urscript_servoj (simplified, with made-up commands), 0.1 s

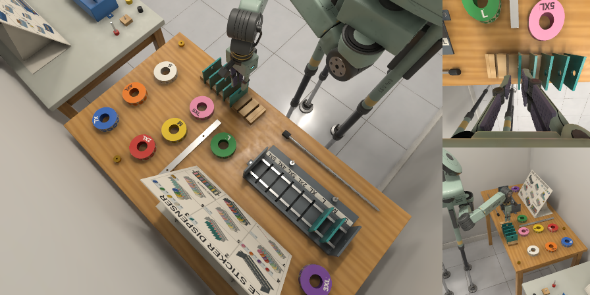R joints 103 106 -65 123 -62 101 28, 506 -214 136, 0 1 -100, -4 -100 -1, 20. Torso joints 581. Base. Camera 896 109 904, -22 -26 -94, -70 72 -3
servoj([1.8029, 1.8523, -1.1286, 2.1384, -1.0772, 1.7668, 0.4925])
rq_move(213)
set_torso([0.581])
set_base([0.000, 0.000, 0.0000])

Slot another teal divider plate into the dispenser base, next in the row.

servoj([1.8159, 1.8296, -1.1596, 2.1654, -1.1129, 1.7449, 0.4906])
